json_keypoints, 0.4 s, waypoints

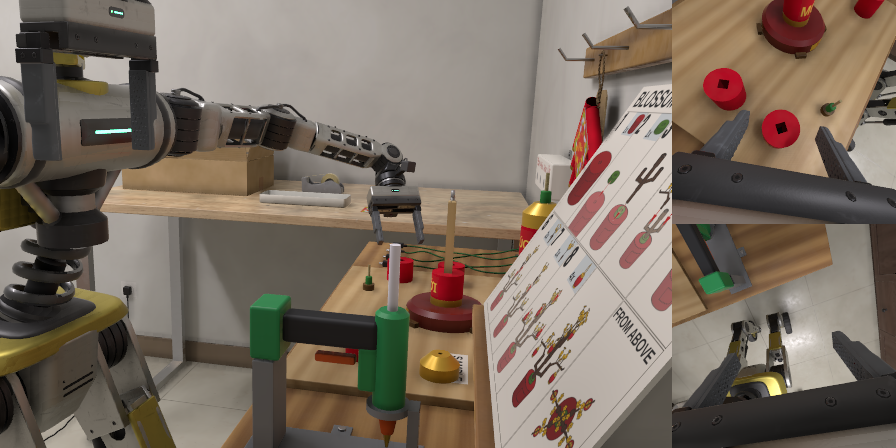R 275 -220 353, 0 0 -100, 0 -100 0, 110. L 368 593 105, 33 -57 -76, -87 -50 0, 80. Base. Camera 643 -654 392, -31 93 -20, 95 33 2
{"right": {"points": [275.2, -220.4, 473.4, 275.4, -155.1, 353.6, 275.3, -285.1, 353.2]}, "left": {"points": [328.8, 660.6, 196.1, 324.9, 567.8, 105.2, 411.4, 617.3, 105.6]}, "base": [0.0, 0.0, 0.000]}

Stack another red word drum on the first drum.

{"left": {"points": [333.6, 649.3, 146.1, 330.7, 557.0, 55.2, 415.3, 605.7, 55.5]}}
